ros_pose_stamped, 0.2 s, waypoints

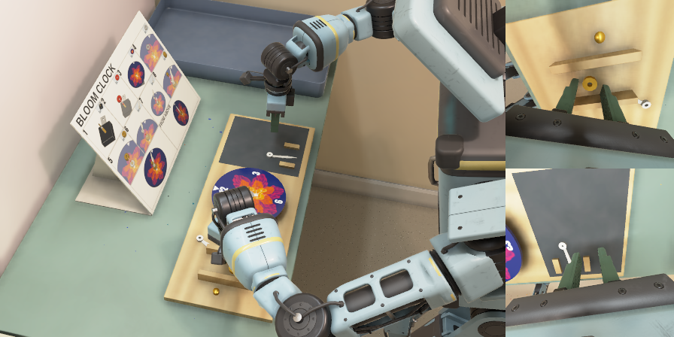R 483 -291 885, 0 0 -100, 15 -99 0, 29. L 486 139 843, -1 0 -100, 93 -38 -1, 37. Base. Camera 301 901 2031, 13 -66 -74, -97 -23 3
right_pose: {position: {x: 0.4834, y: -0.2911, z: 0.8853}, orientation: {x: 0.997, y: 0.077, z: -0.001, w: 0.000}}
right_gripper: {position: 0.0285}
left_pose: {position: {x: 0.4861, y: 0.1390, z: 0.8431}, orientation: {x: -0.830, y: -0.558, z: 0.005, w: 0.001}}
left_gripper: {position: 0.0375}
base: {forward: 0.0000, left: 0.0000, turn_left: 0.000}

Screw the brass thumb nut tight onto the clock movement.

right_pose: {position: {x: 0.4833, y: -0.2911, z: 0.8850}, orientation: {x: 0.997, y: 0.077, z: -0.001, w: 0.000}}
left_pose: {position: {x: 0.4862, y: 0.1385, z: 0.8307}, orientation: {x: -0.831, y: -0.556, z: -0.002, w: 0.001}}
base: {forward: 0.0001, left: -0.0004, turn_left: 0.001}
